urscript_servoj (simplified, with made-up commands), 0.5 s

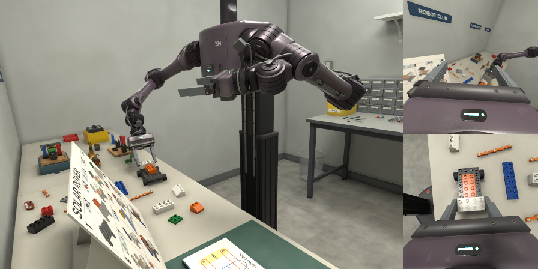R joints 47 58 -77 101 -45 5 -144, 427 -129 861, 6 61 -79, 99 -10 0, 62. L joints -34 46 49 125 -54 38 -118, 415 275 1189, 55 -83 -7, -81 -56 16, 110. Torso joints 806. Base. Camera 782 875 1233, -52 -81 -25, -83 55 -6
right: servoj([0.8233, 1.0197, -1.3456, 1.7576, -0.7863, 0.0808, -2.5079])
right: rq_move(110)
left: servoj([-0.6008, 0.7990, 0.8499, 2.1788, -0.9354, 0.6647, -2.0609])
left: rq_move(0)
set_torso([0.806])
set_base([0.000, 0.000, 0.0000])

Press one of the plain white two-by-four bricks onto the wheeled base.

right: servoj([0.8156, 1.0106, -1.3504, 1.7479, -0.7768, 0.0765, -2.5147])
right: rq_move(133)
left: servoj([-0.6001, 0.7997, 0.8487, 2.1782, -0.9348, 0.6642, -2.0607])
set_base([0.000, 0.000, 0.0001])
